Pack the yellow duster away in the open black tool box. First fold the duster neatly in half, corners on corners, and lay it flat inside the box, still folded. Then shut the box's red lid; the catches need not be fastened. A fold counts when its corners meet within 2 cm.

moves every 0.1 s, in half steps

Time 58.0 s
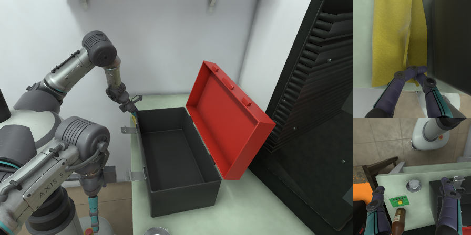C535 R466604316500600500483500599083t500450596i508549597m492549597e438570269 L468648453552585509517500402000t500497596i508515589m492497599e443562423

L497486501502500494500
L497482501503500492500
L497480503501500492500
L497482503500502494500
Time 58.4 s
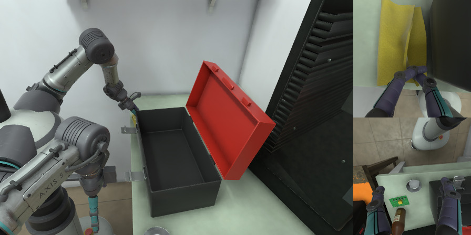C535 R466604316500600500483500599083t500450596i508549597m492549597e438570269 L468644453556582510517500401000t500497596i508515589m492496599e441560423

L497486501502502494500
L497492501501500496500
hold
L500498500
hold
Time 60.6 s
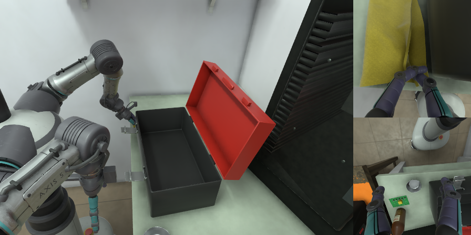C535 R466604316500600500483500599083t500450596i508549597m492549597e438570269 L466653448560579511518500402000t500497596i508516588m492496599e448568423

L500500500
hold
Lt500475475
L499500502t500482483i500499499m500522485
L499500504t500499495i500482507m500503495
Lt500518500i500471508m500489498
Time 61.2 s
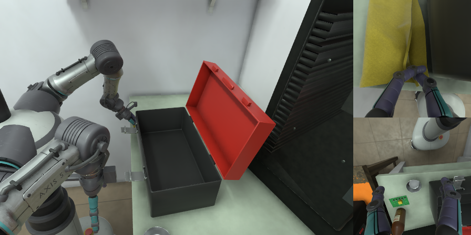C535 R466604316500600500483500599083t500450596i508549597m492549597e438570269 L466653449560579511518500402000t500497595i508512590m492496598e448568423

L499498504t500522501i500475507m500487498
Lt500524502i500479505m500486499
L500500500t500521503i500494502m500500499
Lt500514502i500515494m500518494
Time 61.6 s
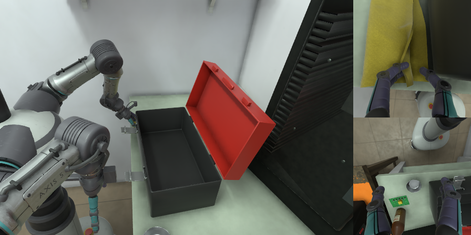C535 R466604316500600500483500599083t500450596i508549597m492549597e438570269 L466653449560579511518500402022t500519597i508489596m492484596e448568423

L500500500t500491499i500527487m500530488
Lt500511499i500491501m500495501
Lt500505499
Lt500506499
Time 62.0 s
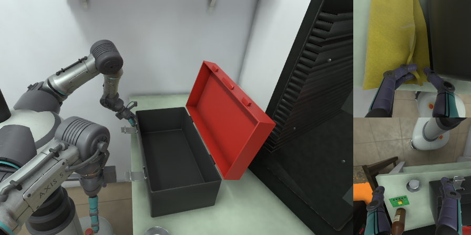C535 R466604316500600500483500599083t500450596i508549597m492549597e438570269 L466653449560579511518500402020t500527597i508496594m492494595e448568423

Lt500495499
Lt500490500
Lt500494499i500506499m500506499
Lt500482494i500518494m500518494
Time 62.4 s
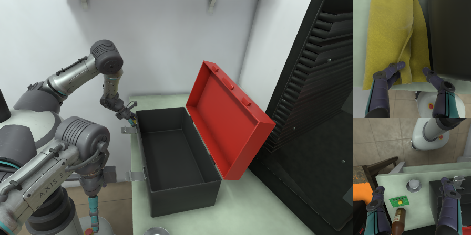C535 R466604316500600500483500599083t500450596i508549597m492549597e438570269 L466653449560579511518500402025t500521596i508485596m492485597e448568423

Lt500498499i500499500m500499500
Lt500496499i500501500m500501500
L500498500t500505503i500489503m500489503
L500492500
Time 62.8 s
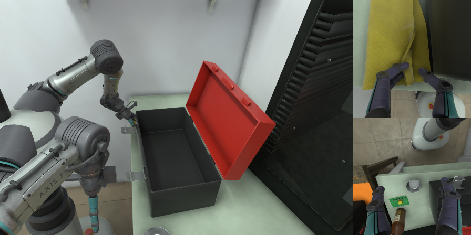C535 R466604316500600500483500599083t500450596i508549597m492549597e438570269 L466653449560579511518500402015t500515595i508489596m492489596e448568423

L498484499t500502501
L498476499
L499470502
L501466504501500498500
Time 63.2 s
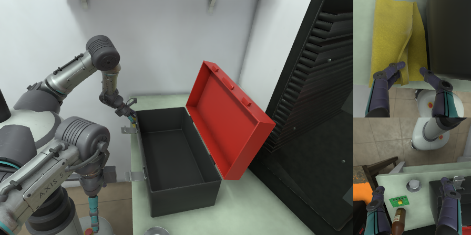C535 R466604316500600500483500599083t500450596i508549597m492549597e438570269 L466648449560579511518500402022t500517596i508484597m492484597e445564422

L502460511501498496500
L512450525501494490500
L519448536503492486500
L517458536502492488500
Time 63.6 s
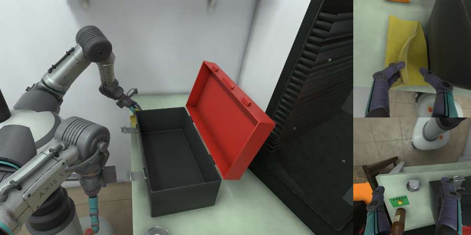C535 R466604316500600500483500599083t500450596i508549597m492549597e438570269 L468639454565575514521500402022t500517596i508484597m492484597e439557422

L512472525501494490500
L506486513
hold
hold
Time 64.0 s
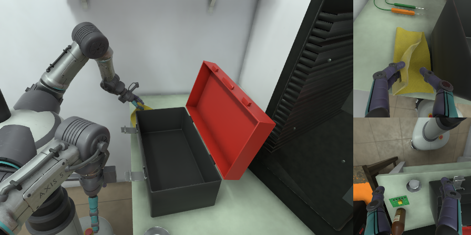C535 R466604316500600500483500599083t500450596i508549597m492549597e438570269 L470635458568572516524500403022t500517596i508484597m492484597e437556423

hold
L497506490496506501500
L496512482489514501500
L493518477484520499500
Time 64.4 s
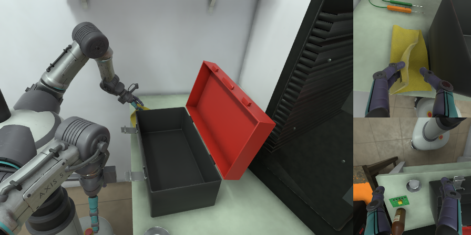C535 R466604316500600500483500599083t500450596i508549597m492549597e438570269 L469636456568572510519496402022t500517596i508484597m492484597e437556425

L491520471480524497500
L491522471480526497500
L491524476480526497500
L491526482480526497500
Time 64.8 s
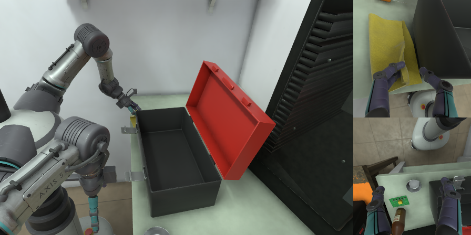C535 R466604316500600500483500599083t500450596i508549597m492549597e438570269 L468641449569571487500481402022t500517596i508484597m492484597e435559434

L489526488480524495500
L489524490482522496500
L491522490487520495500
L494522492492512497500
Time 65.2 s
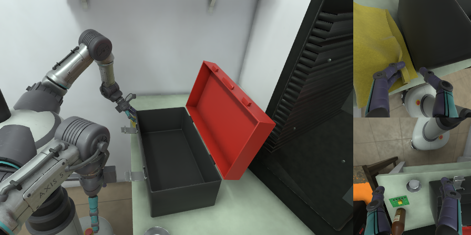C535 R466604316500600500483500599083t500450596i508549597m492549597e438570269 L466646447568566467483469406022t500517596i508484597m492483597e435566442

L496520494496504499500
L497516497
L499512497
L499508497
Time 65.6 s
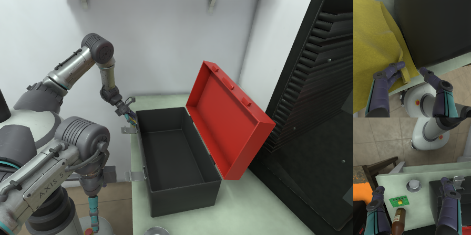C535 R466604316500600500483500599083t500450596i508549597m492549597e438570269 L465650446568564464481468407022t500517596i508484597m492483597e435569444

hold
hold
hold
Li500487500
Li500475500
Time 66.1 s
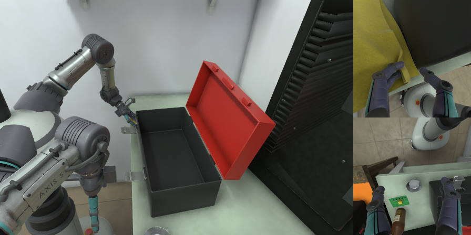C535 R466604316500600500483500599083t500450596i508549597m492549597e438570269 L465650446567565464482468407024t500517596i508479597m492483597e435569445

hold
Li500482499
hold
hold
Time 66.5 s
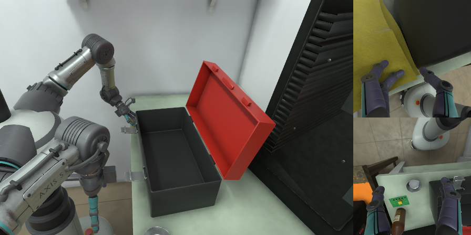C535 R466604316500600500483500599083t500450596i508549597m492549597e438570269 L465650446567565464482468407035t500517596i508458597m492483597e435569444

hold
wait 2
L500494506t500510500i500516500m500490500
L497490514t500511500i500515500m500489500
L497484520501498503500
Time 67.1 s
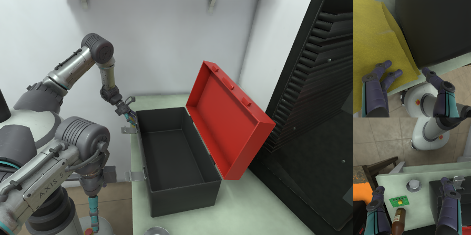C535 R466604316500600500483500599083t500450596i508549597m492549597e438570269 L465649447567565464481468407039t500523596i508467597m492478597e435569445

L500482525504494506500
L505484521509490510500i500502500
L511490517514484513500
L515494512518478517500e522482455
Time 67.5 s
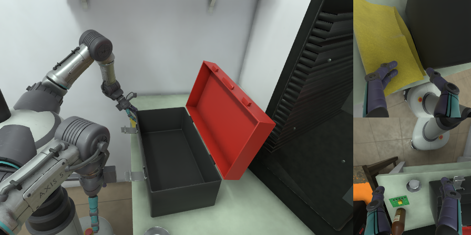C535 R466604316500600500483500599083t500450596i508549597m492549597e438570269 L466646452565571474491473404044t500528596i508472597m492473597e435565440

L518494510519476519500
L518496508518476521500
L518496508519478519500
L518496510519478519500
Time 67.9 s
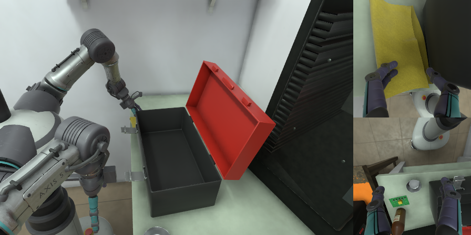C535 R466604316500600500483500599083t500450596i508549597m492549597e438570269 L469646454556582495511487401044t500528596i508473597m492473597e440562429

L518496510519476519500
L518498508519478519500
L516504508518482517500
L511516506511486512500
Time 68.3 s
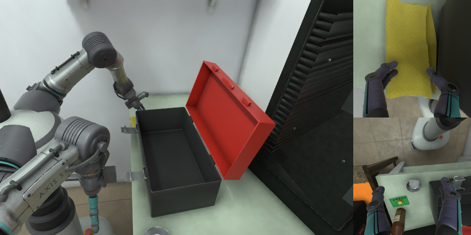C535 R466604316500600500483500599083t500450596i508549597m492549597e438570269 L473646456544589515527503404044t500528596i508473597m492473597e445562420

L506526502506492508500
L502524501
L500518500
L499510502
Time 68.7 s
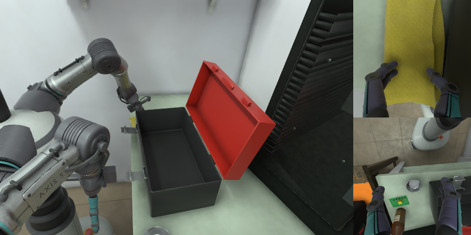C535 R466604316500600500483500599083t500450596i508549597m492549597e438570269 L474651457540590519530506405044t500528596i508473597m492473597e448566419

hold
hold
L498500499
hold
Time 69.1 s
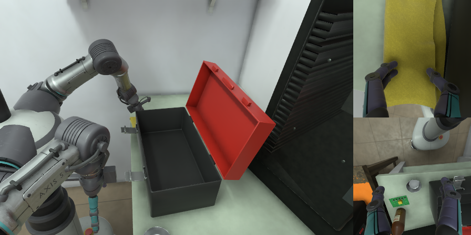C535 R466604316500600500483500599083t500450596i508549597m492549597e438570269 L474651457540590519530506405044t500528596i508473597m492473597e448567419

hold
L500506500
L500512500
L501516498501498498500
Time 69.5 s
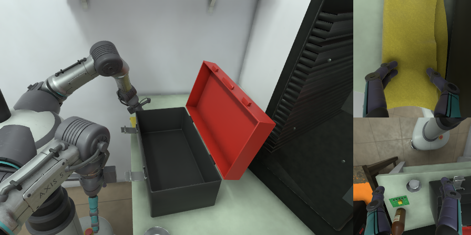C535 R466604316500600500483500599083t500450596i508549597m492549597e438570269 L474653457540590519531506405044t500528596i508473597m492473597e449568419

L501516498
L497510501
L494504504500502500500
L487502508
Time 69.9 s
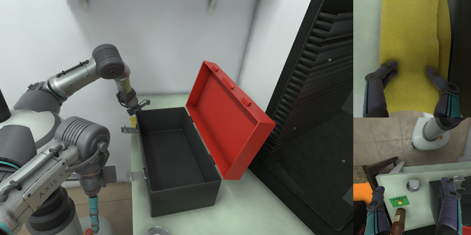C535 R466604316500600500483500599083t500450596i508549597m492549597e438570269 L473655457540590519530506405044t500528596i508473597m492473597e450570419

L481500512500504500500
L478500514500506500500
L478500516500506500500
L475500512500508500500
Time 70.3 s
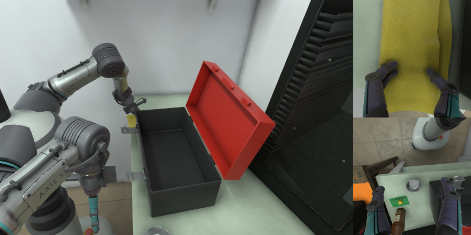C535 R466604316500600500483500599083t500450596i508549597m492549597e438570269 L468655460541590517527506404044t500528596i508473597m492473597e450570421

L473500510500510500500t500500501
L474500508500512500500
L474500508500512500500
L477500507500510500500m500500499
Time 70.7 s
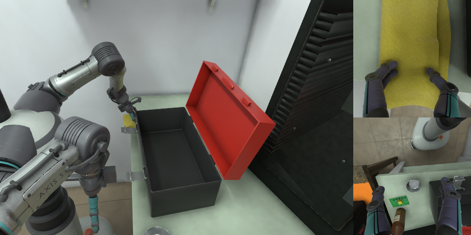C535 R466604316500600500483500599083t500450596i508549597m492549597e438570269 L462655462542589514518506402044t500528597i508473597m492473597e449570425

L482500504500506500500
L490502503500504500500
hold
Lt500500499
Lm500499501
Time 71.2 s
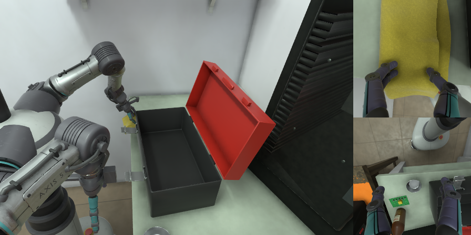C535 R466604316500600500483500599083t500450596i508549597m492549597e438570269 L461655462543589513516506401044t500528597i508473597m492473596e448571426

L500498500
L500492500t500499500
L500486500
L500490500
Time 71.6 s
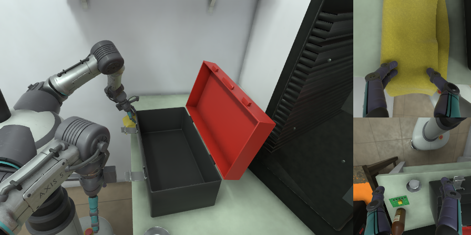C535 R466604316500600500483500599083t500450596i508549597m492549597e438570269 L461653462543589513516506401044t500528596i508473597m492472597e448569426

hold
Lt500501500
hold
L500498500t500502500i500499500m500499500
L500490500t500505500i500495500m500495500
L497482501498498499500t500507500i500493500m500494500
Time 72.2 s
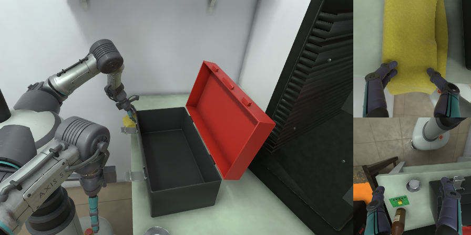C535 R466604316500600500483500599083t500450596i508549597m492549597e438570269 L461652462543589513516506401047t500529596i508472597m492471597e447568425

L492478499493492495500
L485476499489484490500
L477480498481474483500m500498500
L472486497474468478500e472484533
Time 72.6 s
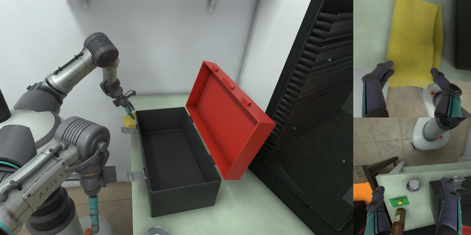C535 R466604316500600500483500599083t500450596i508549597m492549597e438570269 L458648462548587510527496404057t500535596i508466597m492466597e442564428

L468490495472464476500
L468492495472462476500
L468492495472464476500
L468492495472464476500
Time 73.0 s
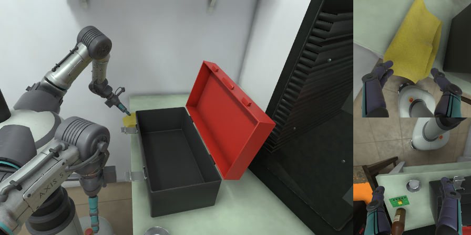C535 R466604316500600500483500599083t500450596i508549597m492549597e438570269 L451646461561579508549470418058t500535596i508466597m492466597e435561436

L468492495472464476500
L468494495472464476500
L472504497471466475500
L478516497467468474500
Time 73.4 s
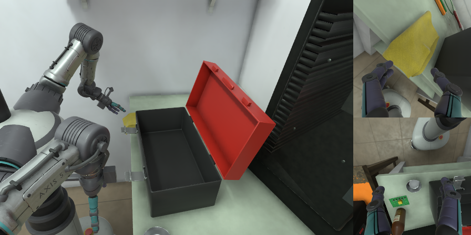C535 R466604316500600500483500599083t500450596i508549597m492549597e438570269 L445645460573568510560445442058t500535596i508466597m492466597e426562446

L482528498464470475500
L486538497464474475500
L488542498465474473500
L488542498465474473500
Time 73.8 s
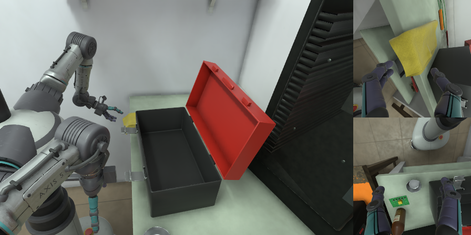C535 R466604316500600500483500599083t500450596i508549597m492549597e438570269 L442652460583555510556421473058t500535596i508466597m492466597e415574459

L486542497464474475500
L488540498466476476500
L492532499475482481500
L494520498483488488500
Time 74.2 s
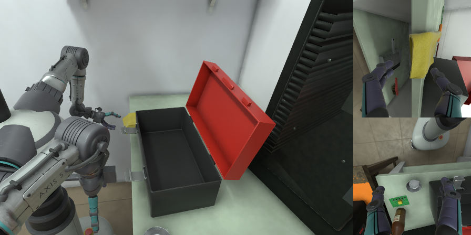C535 R466604316500600500483500599083t500450596i508549597m492549597e438570269 L439660459590542514543410502058t500535596i508466597m492466597e404588466

L496510499491494495500
hold
hold
hold
L506500502
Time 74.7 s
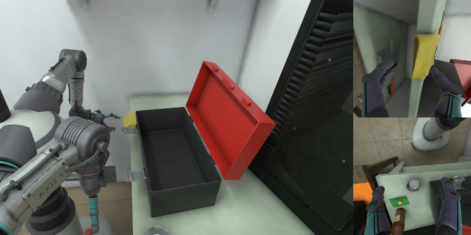C535 R466604316500600500483500599083t500450596i508549597m492549597e438570269 L439662459590541514540409506058t500535596i508466597m492466597e402590466

L514500503
L522502503
L530502504
L532502505
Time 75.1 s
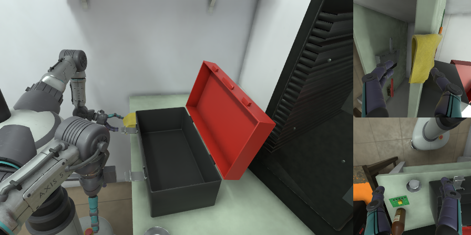C535 R466604316500600500483500599083t500450596i508549597m492549597e438570269 L444662460590541514540409506058t500535596i508466597m492466597e402590466

L533502503
L531500502
L527498503
L520498503
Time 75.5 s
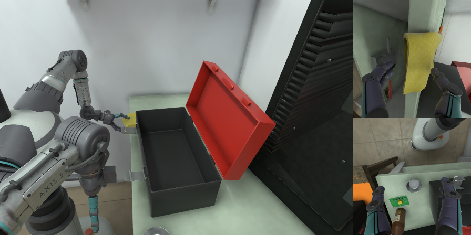C535 R466604316500600500483500599083t500450596i508549597m492549597e438570269 L450662461590541514541409506058t500535596i508466597m492466597e402591466

L515500501
hold
hold
hold
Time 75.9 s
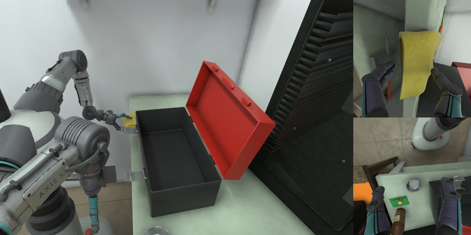C535 R466604316500600500483500599083t500450596i508549597m492549597e438570269 L452662461590541514540409506058t500535596i508466597m492466597e402591467

L506498502t500495500i500503500m500503500
L510494501t500494500i500505500m500504500
L506490500m500504500
L500488500i500505500m500504500
